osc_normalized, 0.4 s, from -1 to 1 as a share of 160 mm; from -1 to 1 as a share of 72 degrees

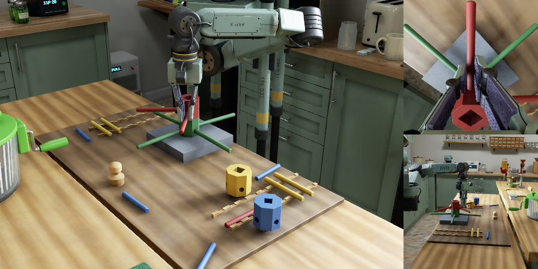R 599 58 130, 0 -1 -100, 28 -96 1, 11. Base. Camera 1665 547 621, -84 -35 -43, -38 92 -1

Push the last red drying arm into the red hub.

[0.000, 0.000, 0.000, 0.000, 0.000, 0.000, 0.62, 0.000, 0.000, 0.000]
